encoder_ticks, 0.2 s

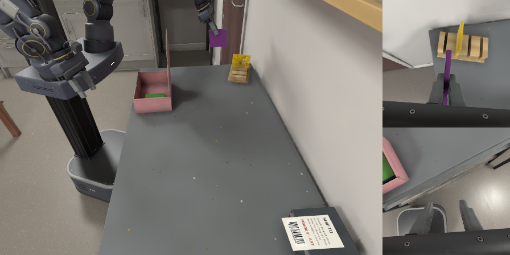R joints -42 -5 -54 140 -46 25 21, 330 -286 183, 35 0 -94, 1 -100 0, 44. L joints -3 37 -23 84 -2 26 -7, 627 353 194, 49 7 -87, 15 -99 1, 8. Torso joints 575. Base. Camera 929 -829 629, -27 70 -66, 94 34 -3
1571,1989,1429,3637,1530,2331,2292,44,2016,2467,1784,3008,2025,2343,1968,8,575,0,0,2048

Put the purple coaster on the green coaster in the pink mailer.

1571,1989,1429,3637,1530,2331,2292,44,1980,2385,1755,3137,2007,2371,1990,0,575,0,0,2048
